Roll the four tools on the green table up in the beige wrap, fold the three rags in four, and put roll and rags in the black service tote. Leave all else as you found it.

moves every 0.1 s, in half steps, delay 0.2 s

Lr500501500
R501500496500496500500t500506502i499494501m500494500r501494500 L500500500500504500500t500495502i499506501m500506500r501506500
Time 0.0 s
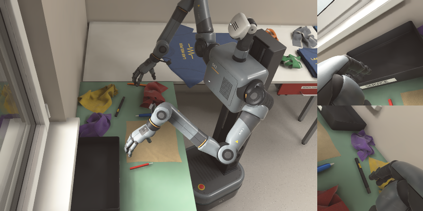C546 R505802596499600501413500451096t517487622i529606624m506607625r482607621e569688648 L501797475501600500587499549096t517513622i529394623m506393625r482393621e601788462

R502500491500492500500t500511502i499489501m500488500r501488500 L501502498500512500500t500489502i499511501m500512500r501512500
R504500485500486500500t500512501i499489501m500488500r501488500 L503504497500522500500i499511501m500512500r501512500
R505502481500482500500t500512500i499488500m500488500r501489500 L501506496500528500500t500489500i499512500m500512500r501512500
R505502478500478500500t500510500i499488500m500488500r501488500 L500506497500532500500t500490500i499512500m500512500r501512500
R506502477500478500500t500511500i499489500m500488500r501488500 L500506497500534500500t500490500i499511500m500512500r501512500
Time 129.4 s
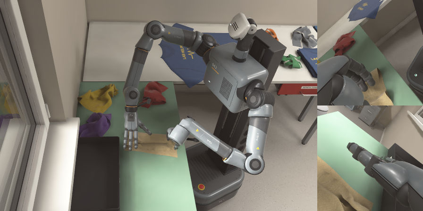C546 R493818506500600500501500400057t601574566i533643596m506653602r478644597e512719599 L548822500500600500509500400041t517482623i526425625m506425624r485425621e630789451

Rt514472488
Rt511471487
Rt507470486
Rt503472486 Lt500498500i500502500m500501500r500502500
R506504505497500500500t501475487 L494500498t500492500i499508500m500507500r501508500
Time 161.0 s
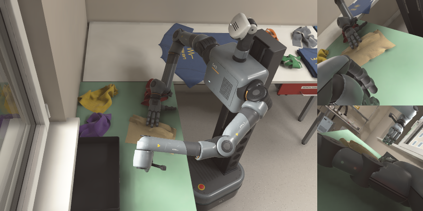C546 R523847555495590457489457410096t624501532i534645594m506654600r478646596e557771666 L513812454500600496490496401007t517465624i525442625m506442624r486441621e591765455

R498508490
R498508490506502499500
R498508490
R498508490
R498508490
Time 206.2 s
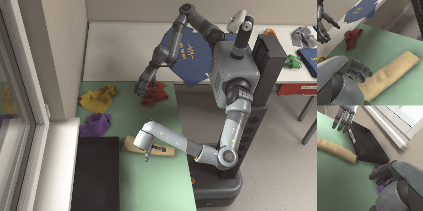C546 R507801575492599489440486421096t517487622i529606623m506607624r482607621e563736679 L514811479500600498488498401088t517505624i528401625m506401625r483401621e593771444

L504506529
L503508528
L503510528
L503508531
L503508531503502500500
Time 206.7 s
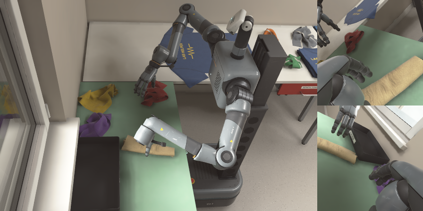C546 R507801575492599489440486421096t517487622i529606623m506607624r482607621e563736679 L514813487500600499487499401088t517505624i528401625m506401625r483401621e593773445

L503508528
L503510528
L502516523
L500522516
L500522510
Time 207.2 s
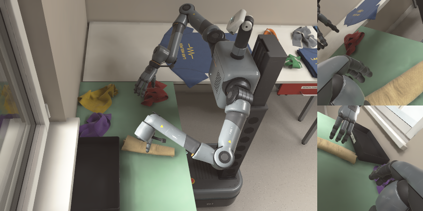C546 R507801575492599489440486421096t517487622i529606623m506607624r482607621e563736679 L515815495500600500486500401088t517505624i528401625m506401625r483401621e592776447

L501514506
L500506503
hold
hold
hold
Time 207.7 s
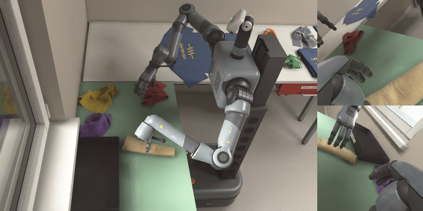C546 R507801575492599489440486421096t517487622i529606623m506607624r482607621e563736679 L515819498500600500487500401088t517505624i528401625m506401625r483401621e592778448

L500506500
L500514500
L503522500
L501528498500502500500
L500530500
L500528500
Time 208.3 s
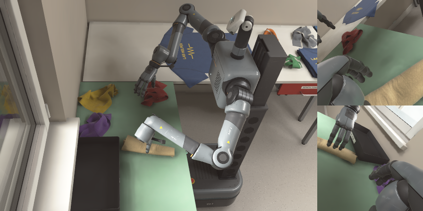C546 R507801575492599489440486421096t517487622i529606623m506607624r482607621e563736679 L515822498500600500487500401088t517505624i528401625m506401625r483401621e592779448

L500522500
L502516501
hold
L500502500
hold
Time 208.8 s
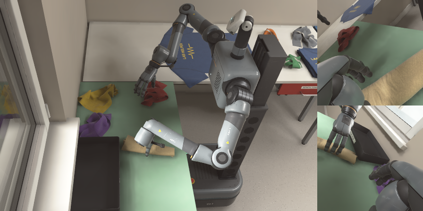C546 R507801575492599489440486421096t517487622i529606623m506607624r482607621e563736679 L515829498500600500486500401088t517505624i528401625m506401625r483401621e592781450

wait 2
L500502500
L500506500
L500508500
L500508500
L500508500
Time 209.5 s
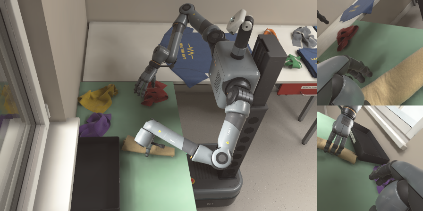C546 R507801575492599489440486421096t517487622i529606623m506607624r482607621e563736679 L515830498500600500486500401088t517505624i528401625m506401625r483401621e592781450

L500508500
hold
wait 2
Lt500495500i500505500m500505500r500504500
hold
Lm500505500r500504500
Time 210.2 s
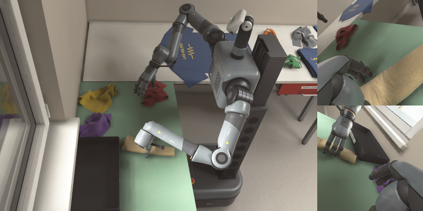C546 R507801575492599489440486421096t517487622i529606623m506607624r482607621e563736679 L515832498500600500486500401088t517505624i528401625m506401625r483401621e592782450

Lt500496500i500504500m500505500r500504500
Lt500496500i500504500m500505500r500504500
Lt500496500i500504500m500505500r500504500
Lt500496500i500504500m500505500r500504500
Lt500496500i500504500m500505500r500504500
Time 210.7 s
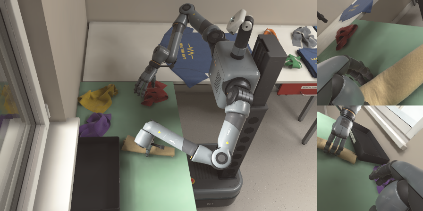C546 R507801575492599489440486421096t517487622i529606623m506607624r482607621e563736679 L515832498500600500486500401075t517499624i528408625m506408625r483406621e592782450

Lt500496500i500504500m500505500r500504500
Lt500496500i500504500m500505500r500504500
Lt500496500i500504500m500505500r500505500
Lt500496500i500505500m500505500r500505500
Lt500496500i500505500m500505500r500505500
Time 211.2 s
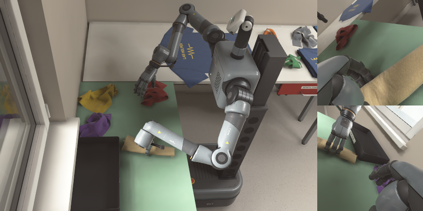C546 R507801575492599489440486421096t517487622i529606623m506607624r482607621e563736679 L515832498500600500486500401061t517493624i527415625m506416625r484413621e592782450

Lt500496500i500505500m500505500r500505500
Lt500496500i500505500m500505500r500505500
Li500505500m500506500r500505500
Lt500500499i500505500r500505500
L500502500i499505500m500506500r500505500
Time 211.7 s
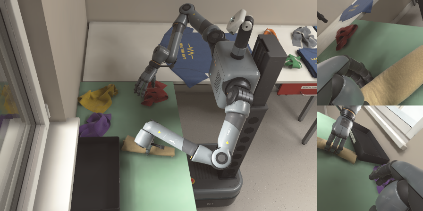C546 R507801575492599489440486421096t517487622i529606623m506607624r482607621e563736679 L515832498500600500486500401054t517491624i527420625m506420625r484420621e592782450

Lt500499500i499506500m500506500r500506500
Li499506500m500506500r501506500
Li499506499m500507499r501506500
Lt500496500i499507499m500507499r501506499
Lt500497500i499507499m500507499r501506499
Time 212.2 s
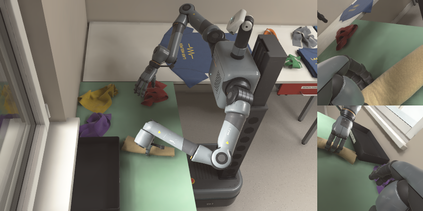C546 R507801575492599489440486421096t517487622i529606623m506607624r482607621e563736679 L515832498500600500486500401054t517495623i526425625m506425625r485427621e592782450

Lr501506499
Lt500492500i500502499m500502499r500504500
Lt500485501i500505499m500503499
Lt501479500i499508498m500505498
Lt501478499i499509498
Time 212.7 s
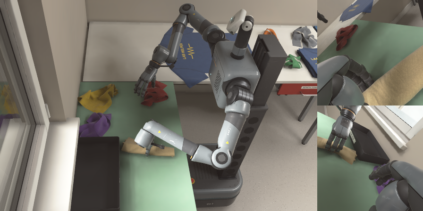C546 R507801575492599489440486421096t517487622i529606623m506607624r482607621e563736679 L515831498500600500486500401052t517498623i526429625m506430625r486433621e592782450

hold
hold
Lt501480499i499511498m500506498r500504499
hold
Lt501480499
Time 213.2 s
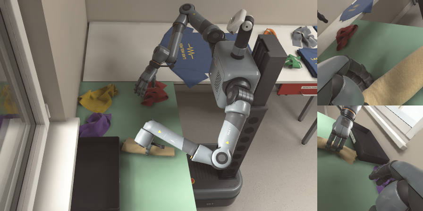C546 R508801575492599489440486421096t517487622i529606623m506607624r482607621e563736679 L515831498500600500486500401049t517495623i526428625m506431625r486433622e592782450

Lr500503499
Lt501479499r500503499
hold
Lr500502499
Lt501482499i499509498m500505499
